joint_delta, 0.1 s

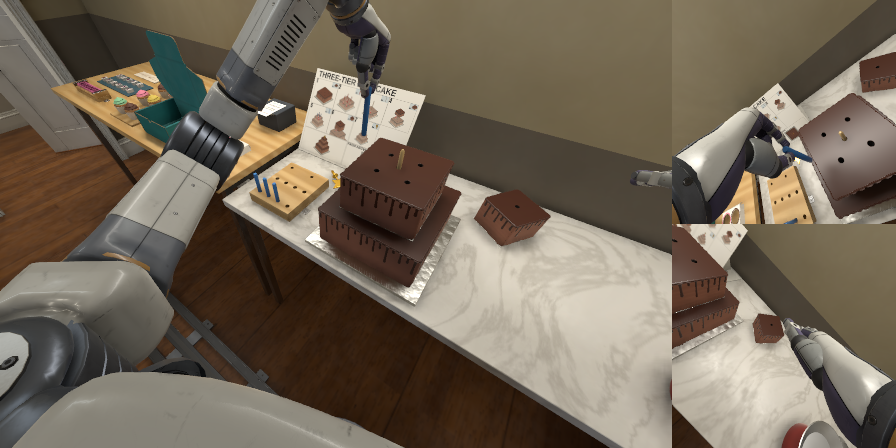R joints 111 75 -87 121 -97 79 -134, 489 -300 324, -1 5 -100, 100 5 -1, 28, tips 56 104 74, 26 140 101, 4 153 102, -18 145 98, -40 123 85. L joints 83 25 -38 83 53 -104 23, 644 164 391, 0 0 -100, -97 25 0, 1, tips 15 -36 124, 16 -59 125, 6 -44 65, -10 -42 57, -22 -41 52. Torso joints 681. Base. Camera 123 29 591, 62 24 -74, 36 -93 0

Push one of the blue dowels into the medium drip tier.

R500500500500500499500501t500500500i500504495m500500500r500500499l500500500 L518436474461470513528499t500495499i501505498m500500500r500500500l500500500 B500500500
